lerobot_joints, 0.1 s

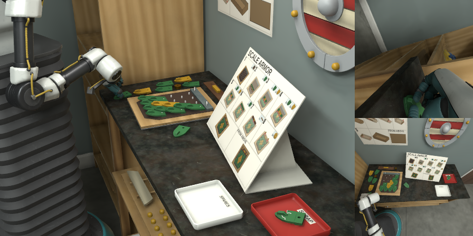R joints -21 7 124 42 -68 -89, 336 -155 5, 50 -2 -86, 16 99 7, 0, tips 17 36 105, 19 56 106, 6 43 70, -10 40 62, -21 39 56. Torso joints 456. Base. Camera -675 -1574 748, 61 66 -44, 72 -69 -4
{"j1.pos": -20.6, "j2.pos": 7.0, "j3.pos": 123.9, "j4.pos": 42.2, "j5.pos": -68.0, "j6.pos": -89.2, "grip.pos": 0, "thumb_x.pos": 17.4, "thumb_y.pos": 36.5, "thumb_z.pos": 104.6, "index_x.pos": 18.9, "index_y.pos": 56.3, "index_z.pos": 106.1, "middle_x.pos": 6.3, "middle_y.pos": 43.3, "middle_z.pos": 70.3, "ring_x.pos": -9.5, "ring_y.pos": 40.2, "ring_z.pos": 62.5, "little_x.pos": -21.0, "little_y.pos": 39.4, "little_z.pos": 56.1, "t1.pos": 456.1, "forward.pos": 0.0, "left.pos": 0.0, "turn_left.pos": 0.0}

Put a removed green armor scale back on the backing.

{"j1.pos": -20.6, "j2.pos": 7.1, "j3.pos": 124.0, "j4.pos": 42.2, "j5.pos": -68.1, "j6.pos": -89.0, "grip.pos": 0, "thumb_x.pos": 18.1, "thumb_y.pos": 39.4, "thumb_z.pos": 103.3, "index_x.pos": 19.3, "index_y.pos": 53.5, "index_z.pos": 104.8, "middle_x.pos": 6.3, "middle_y.pos": 43.2, "middle_z.pos": 68.0, "ring_x.pos": -9.5, "ring_y.pos": 40.2, "ring_z.pos": 59.8, "little_x.pos": -20.5, "little_y.pos": 40.0, "little_z.pos": 54.1, "t1.pos": 456.0, "forward.pos": -0.1, "left.pos": -0.1, "turn_left.pos": 0.0}
